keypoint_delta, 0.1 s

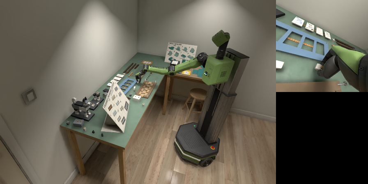R 27 1022 1702, 6 100 -5, -70 8 71, 6, tips 15 31 124, 15 61 125, 7 44 64, -10 42 57. Base. Camera 1072, 1 57 82, 100 -2 0

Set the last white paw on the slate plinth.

R500495497494501508502500498t501512497i501489497m500501499r500501500 B500500500
